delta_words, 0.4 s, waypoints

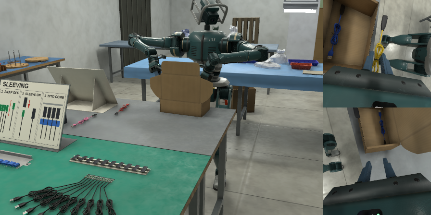R -18 476 2057, 29 82 -50, -39 -38 -84, 34. L 229 491 1967, -33 85 41, 41 -26 87, 21. Base. Camera 1436, -1 31 95, 100 2 0

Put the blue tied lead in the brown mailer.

R left 45 up 12 away 52 tipaway 0 L left 71 down 7 near 14 tipleft 1 close 20 B500500500
